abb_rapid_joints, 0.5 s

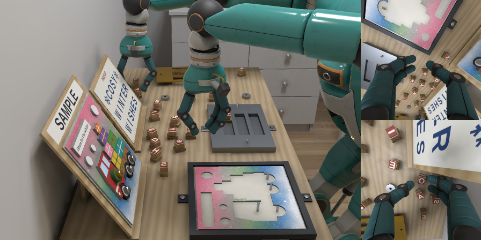R joints 110 43 -70 55 93 -87 43, 672 -135 906, 8 12 -99, 99 -12 6, 27, tips 0 -23 146, 12 21 147, -12 22 146. L joints 122 66 -87 88 -74 87 60, 561 209 955, 0 -1 -100, 98 22 0, 21, tips 0 20 146, 12 -18 146, -12 -19 147. Torso joints 398. Base. Camera 759 965 1408, -17 -86 -49, -98 20 -1
T_ROB_R: MoveAbsJ [110.3,43.3,-69.8,55.0,92.6,-86.8,42.8], vmax, fine, tool0;
T_ROB_R: g_MoveTo 26.9;
T_ROB_R: Set_thumb [0.0,-22.6,145.7];
T_ROB_R: Set_index [11.5,21.3,146.8];
T_ROB_R: Set_middle [-11.5,21.6,146.5];
T_ROB_L: MoveAbsJ [122.2,66.3,-87.3,88.3,-73.8,87.4,60.1], vmax, fine, tool0;
T_ROB_L: g_MoveTo 20.9;
T_ROB_L: Set_thumb [0.0,19.8,146.0];
T_ROB_L: Set_index [11.5,-17.9,146.2];
T_ROB_L: Set_middle [-11.5,-18.6,146.9];
Set_torso [398.4];
Set_base [0.0,0.0,0.0];

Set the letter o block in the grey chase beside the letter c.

T_ROB_R: MoveAbsJ [108.1,41.9,-69.9,53.8,91.3,-84.6,41.5], vmax, fine, tool0;
T_ROB_R: g_MoveTo 27.3;
T_ROB_R: Set_thumb [0.0,-23.1,145.7];
T_ROB_R: Set_index [11.5,21.3,146.7];
T_ROB_R: Set_middle [-11.5,21.6,146.4];
T_ROB_L: Set_thumb [0.0,19.2,145.9];
T_ROB_L: Set_index [11.5,-18.0,146.1];
T_ROB_L: Set_middle [-11.5,-18.5,147.0];
